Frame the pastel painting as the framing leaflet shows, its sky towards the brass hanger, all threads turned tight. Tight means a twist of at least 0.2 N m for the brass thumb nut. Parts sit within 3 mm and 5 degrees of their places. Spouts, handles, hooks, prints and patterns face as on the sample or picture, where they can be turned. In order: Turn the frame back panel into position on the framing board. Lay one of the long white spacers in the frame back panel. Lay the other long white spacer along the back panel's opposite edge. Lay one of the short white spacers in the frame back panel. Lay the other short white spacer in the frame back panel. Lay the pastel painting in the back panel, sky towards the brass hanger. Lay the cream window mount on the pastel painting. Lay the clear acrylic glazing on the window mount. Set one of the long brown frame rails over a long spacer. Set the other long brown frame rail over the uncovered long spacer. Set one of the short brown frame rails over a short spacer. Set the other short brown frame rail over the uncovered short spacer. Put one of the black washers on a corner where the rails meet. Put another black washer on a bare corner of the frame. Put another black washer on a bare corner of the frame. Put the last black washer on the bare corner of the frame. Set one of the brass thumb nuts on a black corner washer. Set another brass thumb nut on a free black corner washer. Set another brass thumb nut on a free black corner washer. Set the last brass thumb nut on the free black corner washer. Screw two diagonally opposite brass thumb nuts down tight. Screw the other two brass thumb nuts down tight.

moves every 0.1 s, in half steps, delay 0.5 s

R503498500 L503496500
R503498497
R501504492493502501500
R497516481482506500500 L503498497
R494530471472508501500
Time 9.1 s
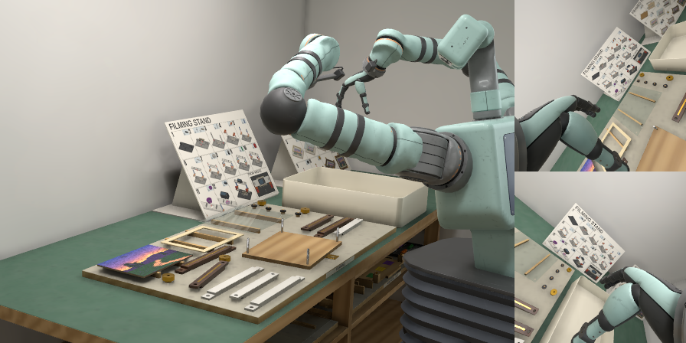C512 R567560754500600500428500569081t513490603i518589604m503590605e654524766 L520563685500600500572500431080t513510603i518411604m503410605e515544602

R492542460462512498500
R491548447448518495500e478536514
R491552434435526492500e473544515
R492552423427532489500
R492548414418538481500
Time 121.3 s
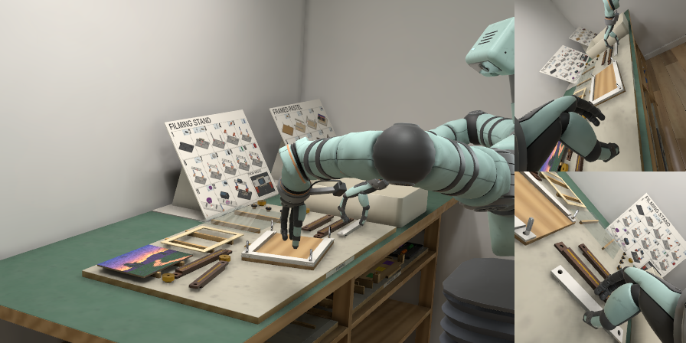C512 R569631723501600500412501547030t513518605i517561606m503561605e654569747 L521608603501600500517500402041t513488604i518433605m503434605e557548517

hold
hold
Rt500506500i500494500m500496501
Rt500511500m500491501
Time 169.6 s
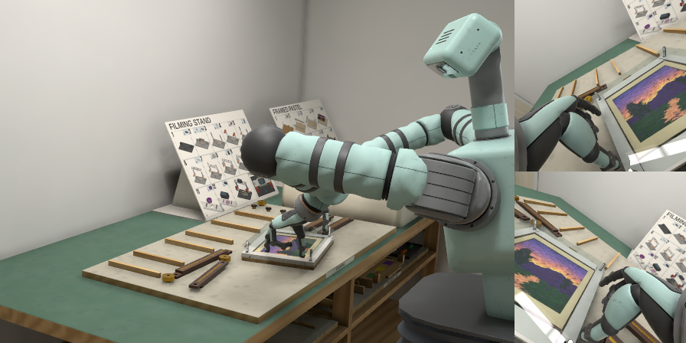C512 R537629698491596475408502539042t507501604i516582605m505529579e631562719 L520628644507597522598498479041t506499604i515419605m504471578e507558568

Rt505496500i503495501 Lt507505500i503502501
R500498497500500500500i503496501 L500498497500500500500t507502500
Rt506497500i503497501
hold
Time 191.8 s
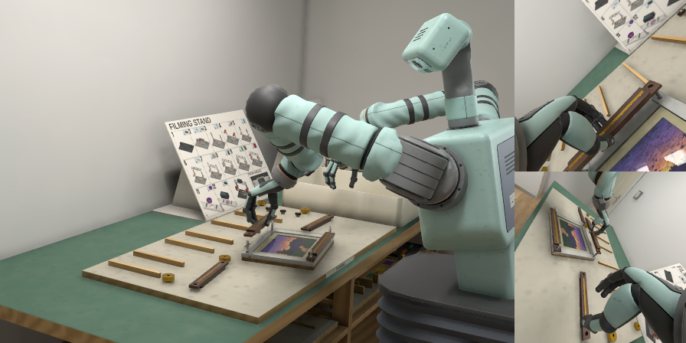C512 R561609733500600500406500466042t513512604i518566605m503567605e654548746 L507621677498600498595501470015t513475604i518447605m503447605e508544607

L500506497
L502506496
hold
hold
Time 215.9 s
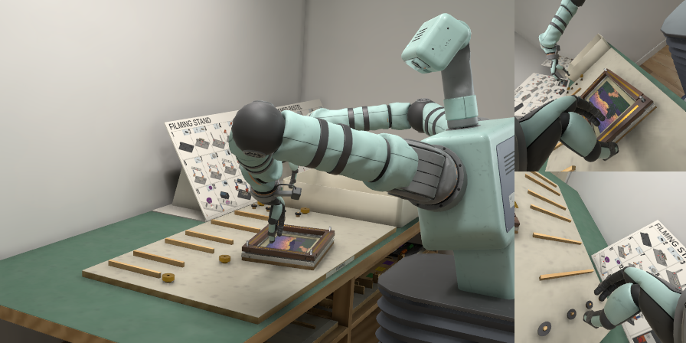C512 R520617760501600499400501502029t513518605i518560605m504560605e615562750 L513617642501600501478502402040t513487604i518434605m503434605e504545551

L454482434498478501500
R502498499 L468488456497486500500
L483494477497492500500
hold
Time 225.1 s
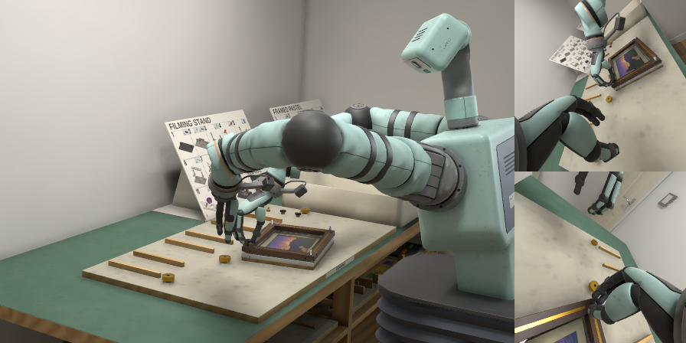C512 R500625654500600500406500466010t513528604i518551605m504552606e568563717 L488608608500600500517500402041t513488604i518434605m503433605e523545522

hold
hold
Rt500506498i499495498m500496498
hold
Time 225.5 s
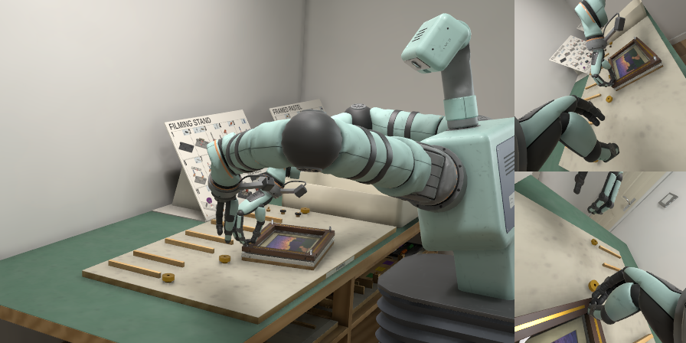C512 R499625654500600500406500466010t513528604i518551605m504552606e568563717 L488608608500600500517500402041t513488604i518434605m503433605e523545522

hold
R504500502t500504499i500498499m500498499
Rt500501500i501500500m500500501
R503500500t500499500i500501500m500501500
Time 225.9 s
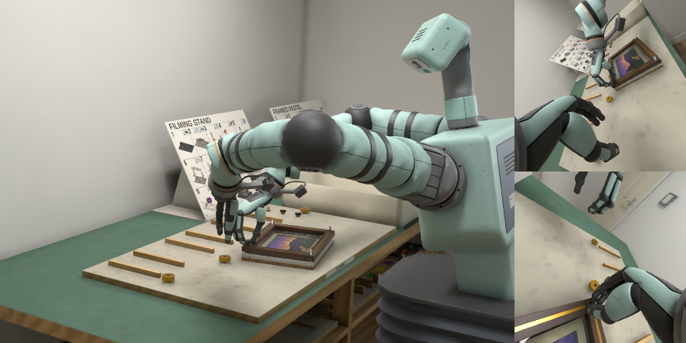C512 R499625654500600500406500466010t513528604i518551605m504552606e568564717 L488608608500600500517500402041t513488604i518434605m503433605e523545522

R503498500t500498500i500502500m500502500
Rt500498500i500503500m500503500
R503492500t500497500i500503500m500503500
R503472503t500493500i500507500m500507500
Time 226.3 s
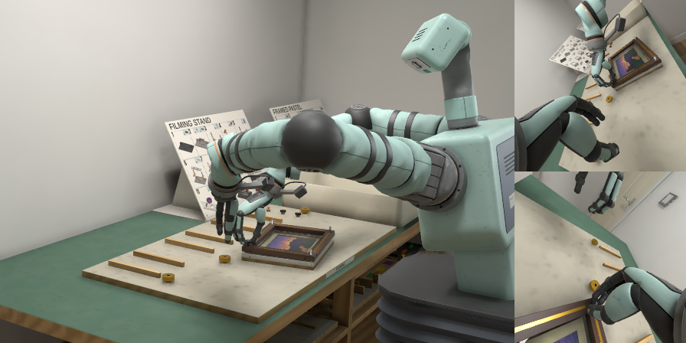C512 R500626654500600500406500466011t513528604i517551605m503552605e568564717 L488608608500600500517500402041t513488604i518434605m503433605e523545522

R503454510500502500500
R505458543500510500500m500504500
R505468580500518500500
R505482601500522500500
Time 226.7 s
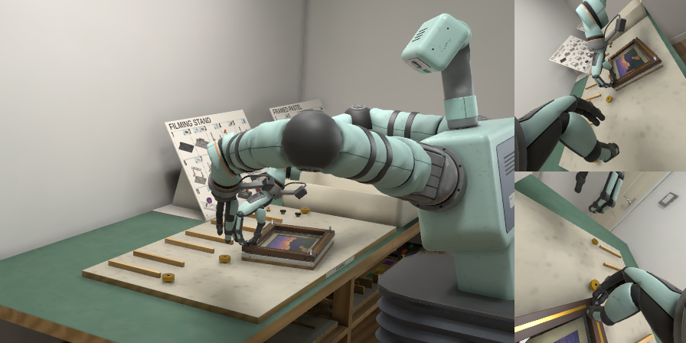C512 R500626654500600500406500466015t513526604i518553605m503554606e568564717 L488608608500600500517500402041t513488604i518434605m503433605e523545522

R506494608500522500500
R506498608500522500500
R506496608500524500500t500499500
R506496608500524500500e537494531
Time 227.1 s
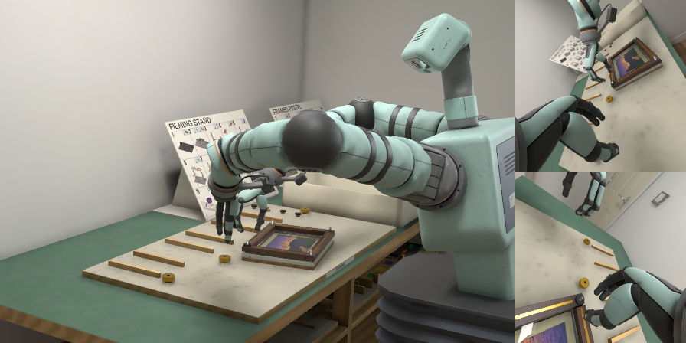C512 R500618660500600500404500471028t513520604i518559605m503560606e570559720 L488608608500600500517500402041t513488604i518434605m503433605e523545522

R506496608500524500500
R506498608501524502500
R506498608501522502500
R504498610502522499500
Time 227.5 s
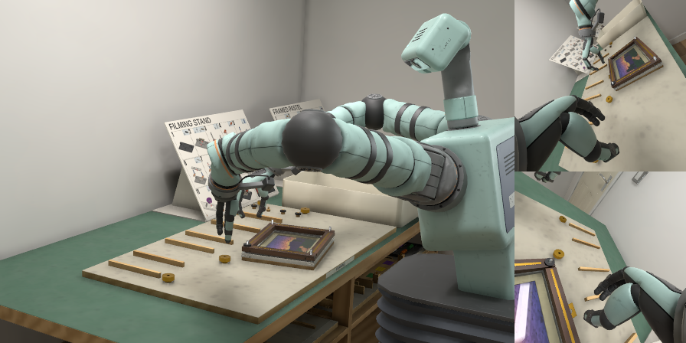C512 R500617684500600500401500488028t513519604i518560605m503560606e580558731 L488608608500600500517500402041t513488604i518434605m503433605e523545522

R505496607502524499500
R505498607500524500500
R506498608501524502500
R506496608501524502500
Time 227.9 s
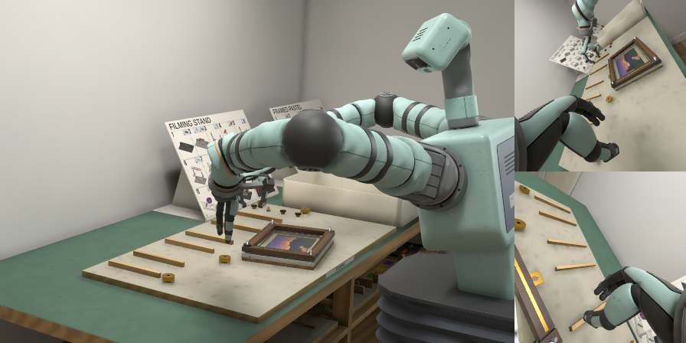C512 R501617708499600499400500506029t513519604i518560605m503560606e589557738 L488608608500600500517500402041t513488604i518434605m503433605e523545522

R506496608500524500500e501506502
R505496607502524499500e495506497
R505500604503522500500e488514495
R504522594501520502500
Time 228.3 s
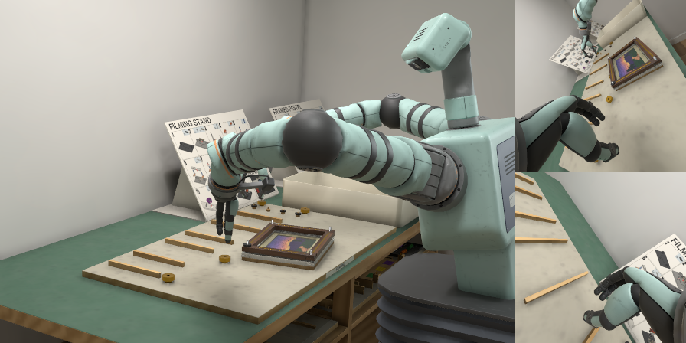C512 R501617732500600499403500523029t513519604i518560605m503560606e595558742 L488608608500600500517500402041t513488604i518434605m503433605e523545522

R504544578501518502500
R503552547
R502544514503504500500
R503524500
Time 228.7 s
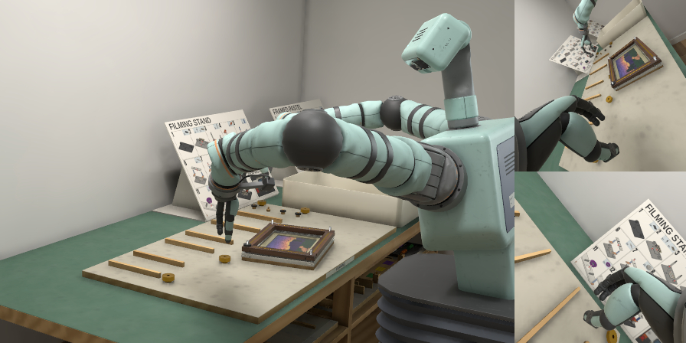C512 R502617756500600499409501541029t513519604i518560605m503560606e597560743 L488608608500600500517500402041t513488604i518434605m503433605e523545522

hold
hold
hold
R502498499
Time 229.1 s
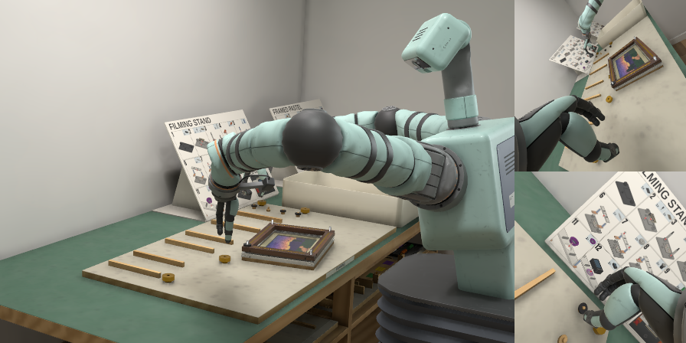C512 R503627771500600499413501550029t513519604i518560605m503560606e594567742 L488608608500600500517500402041t513488604i518434605m503433605e523545522

hold
hold
hold
hold
hold
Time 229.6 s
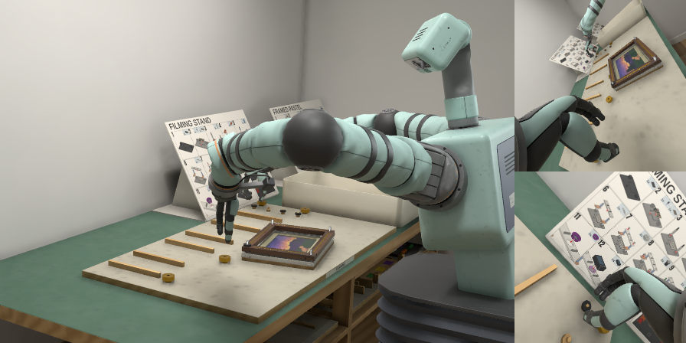C512 R503629771500600500413500550029t513519604i518560605m503560606e593568741 L488608608500600500517500402041t513488604i518434605m503433605e523545522

R503496497
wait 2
R503508497
R503520497498500501500
R503524497
R503518497
R503508497
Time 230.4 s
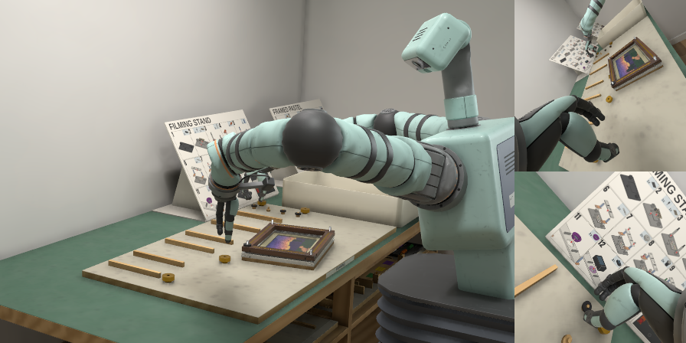C512 R502629770500600500413500550029t513519604i518560605m503560606e593568741 L488608608500600500517500402041t513488604i518434605m503433605e523545522

hold
hold
hold
hold
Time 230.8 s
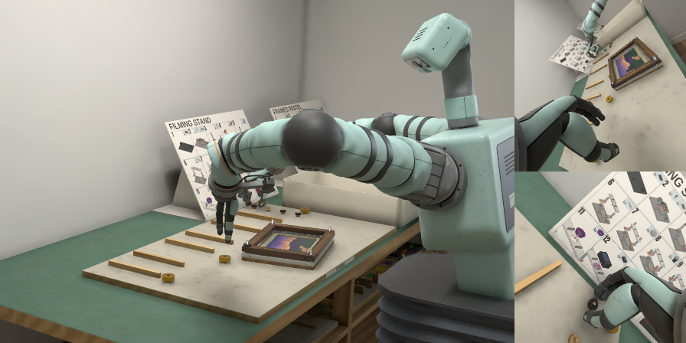C512 R502633770500600500413500550029t513519604i518560605m503560606e593571741 L488608608500600500517500402041t513488604i518434605m503433605e523545522

Rt500505500i500496500m500494499
hold
Ri500496500m500494500
Rt500504500i500496500m500495500
Rt500504500i500496500m500496500
Ri500496500m500495500
Rt500504500i500496500m500495500
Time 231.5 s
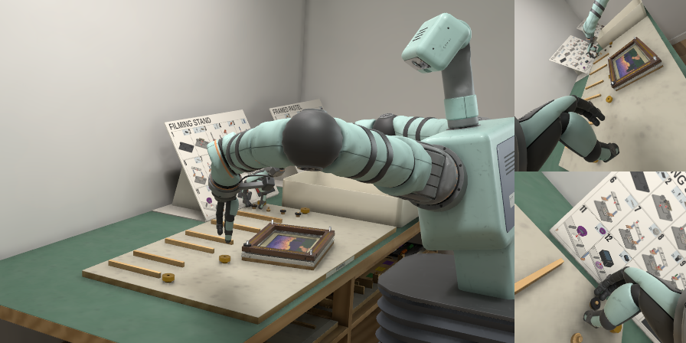C512 R502634770500600500413500550027t513519604i518559605m503559606e593572741 L488608608500600500517500402041t513488604i518434605m503433605e523545522

Rt499499500i500496500m501500500
Ri500495500m500501500
Rt500505499i500499500m500498499
Rt501510497i500496498m500495498
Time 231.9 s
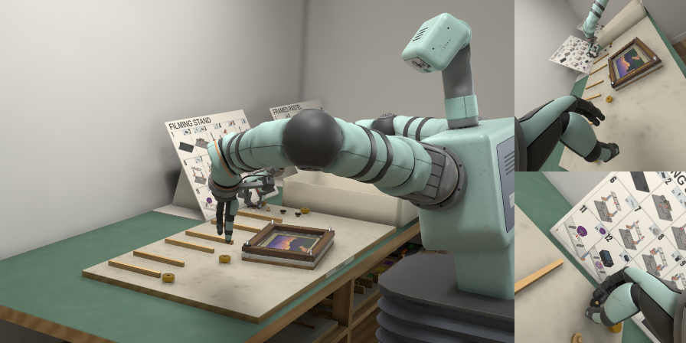C512 R502634770500600500413500550016t513525604i518554605m503552605e593572741 L488608608500600500517500402041t513488604i518434605m503433605e523545522

Rt501509498
Rt500508498i499496498
hold
Rt499507498m500495498
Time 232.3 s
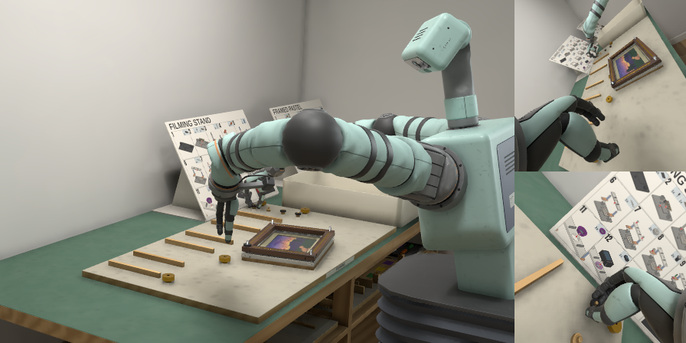C512 R502634770500600500413500550014t513525605i518550606m504551606e593572741 L488608608500600500517500402041t513488604i518434605m503433605e523545522

Ri500496499
hold
hold
R503492500
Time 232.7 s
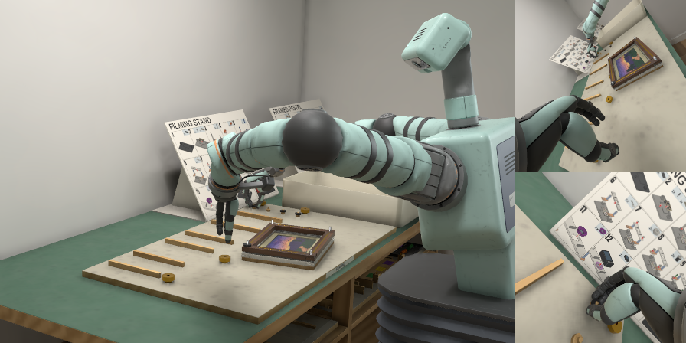C512 R502634770500600500413500550010t514527604i518550605m503551605e593572741 L488608608500600500517500402041t513488604i518434605m503433605e523545522

R503488500
R504486499
R504484499
R504482499
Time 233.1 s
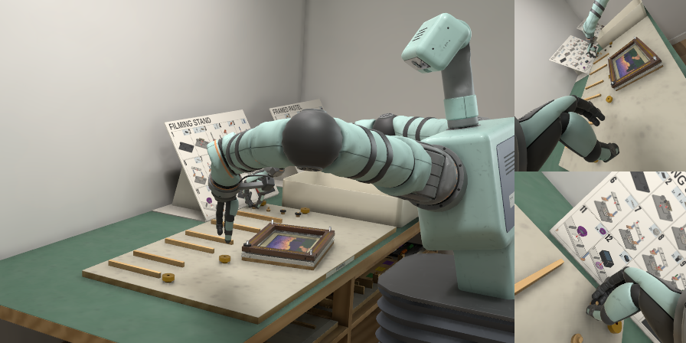C512 R502634770500600500413500550010t514527604i518550605m503550605e593572741 L488608608500600500517500402041t513488604i518434605m503433605e523545522

R503464495500498500500
R505434488t498507498i500497499
R508428467500494500500e515456508
R513444436500488500500e519458510
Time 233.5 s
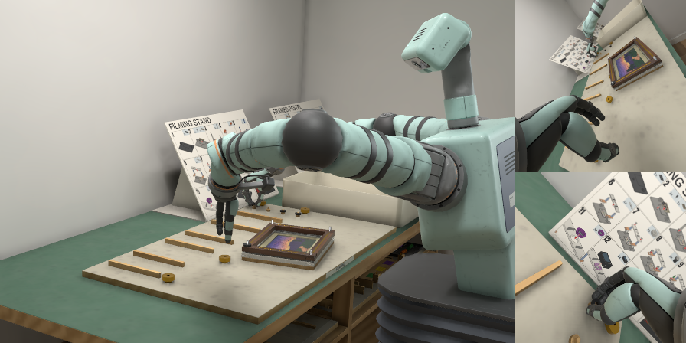C512 R502633770500600500413500550010t514527604i518549605m503550605e593571741 L488608608500600500517500402041t513488604i518434605m503433605e523545522

R517466415500484500500t499508498m501494498e523468509
R519484405500484500500t499509497i499496499
R519496402499484498500t499510497
R518500401499482498500
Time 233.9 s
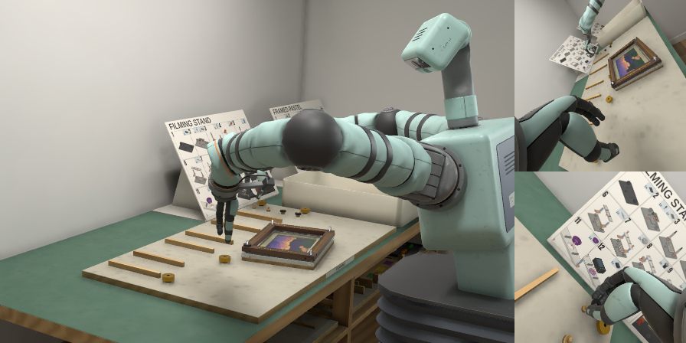C512 R503625769500600500413500549010t513527604i518549605m503550605e595566742 L488608608500600500517500402041t513488604i518434605m503433605e523545522

R519498402499482498500m500493497
R520498401499482498500
R519498399497480500500
R519498399497480500500
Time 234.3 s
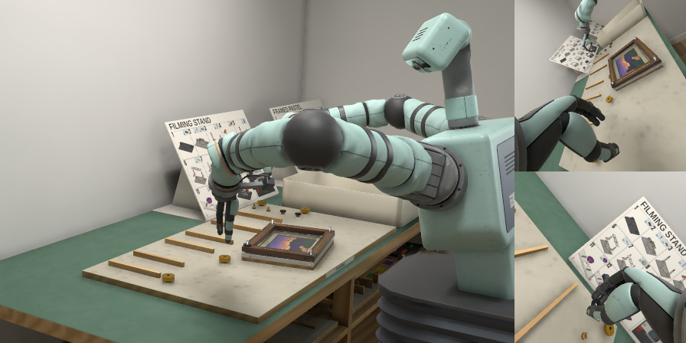C512 R505617752499600501408499540010t513527604i518549605m503550606e601558745 L488608608500600500517500402041t513488604i518434605m503433605e523545522

R518498401500482500500
R519498402500482500500e475492487
R516506418499486498500
R513522444499490498500
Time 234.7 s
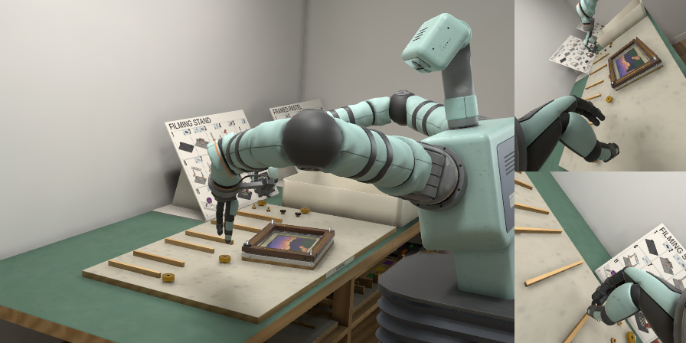C512 R509617731500600501404500528010t512527604i517549605m503550606e602556745 L488608608500600500517500402041t513488604i518434605m503433605e523545522

R508526469t499509498i500497499
R504516489498498501500t499507498i500498499m501494497
R503508500
R503504500m501494498
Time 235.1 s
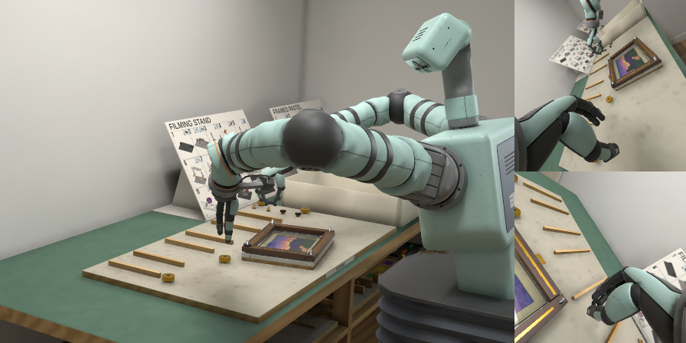C512 R513617709500600501401499514010t512527604i517549605m503550606e599555743 L488608608500600500517500402041t513488604i518434605m503433605e523545522

R503500500
R503498500
hold
hold
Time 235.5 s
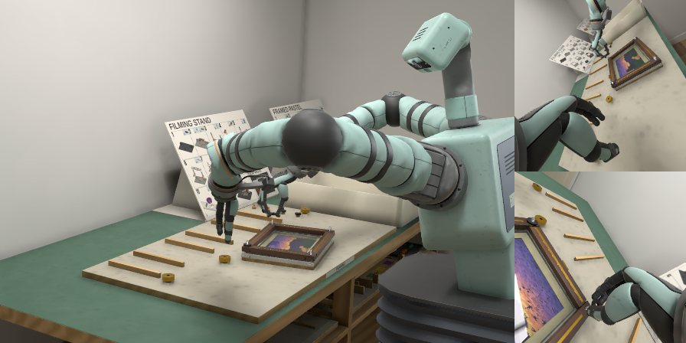C512 R514622701500600500400500509010t512527605i517549605m503550606e595557742 L488608608500600500517500402041t513488604i518434605m503433605e523545522

hold
hold
R502502499
R499508498
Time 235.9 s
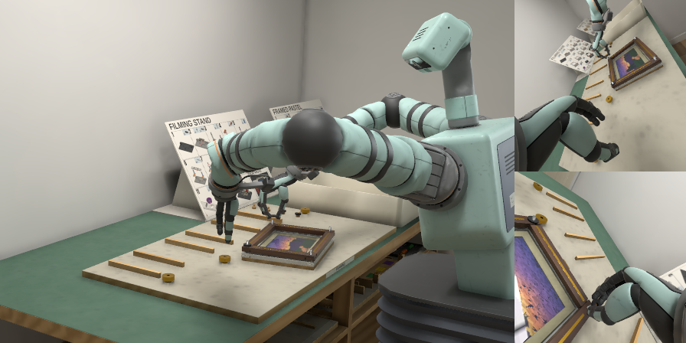C512 R514623701500600500400500509010t512527604i517549605m504550606e595558742 L488608608500600500517500402041t513488604i518434605m503433605e523545522

R497508500
R498504501
R502500499
R503498497
R503498497
R504500499
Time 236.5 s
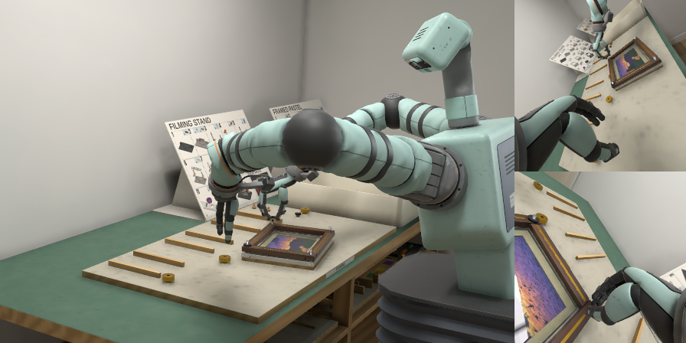C512 R514624700500600500400500509010t512527604i517549605m504550606e595559742 L488608608500600500517500402041t513488604i518434605m503433605e523545522

R506500500
hold
R503498503
hold
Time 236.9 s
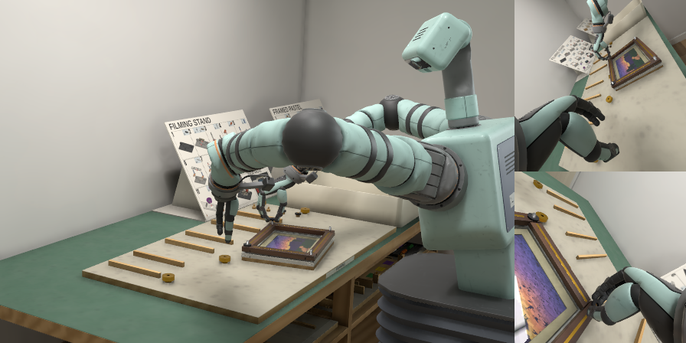C512 R513625700500600500400500509010t512527604i517549605m504550606e594559742 L488608608500600500517500402041t513488604i518434605m503433605e523545522

R501498502
R502500499t501508498i500499500m500494497
hold
hold
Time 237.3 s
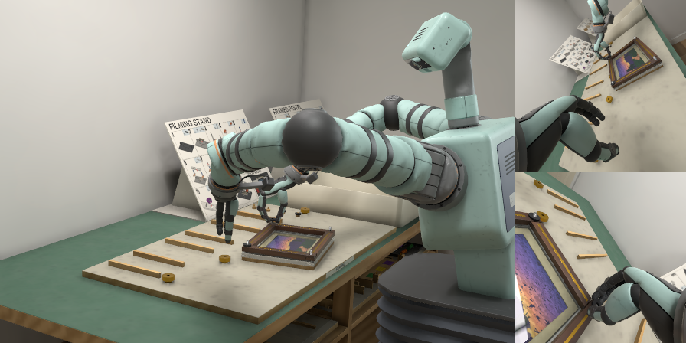C512 R514625700500600500400500509010t512527604i517549605m504550606e595559742 L488608608500600500517500402041t513488604i518434605m503433605e523545522

hold
hold
hold
R503498500t500504499m500497499
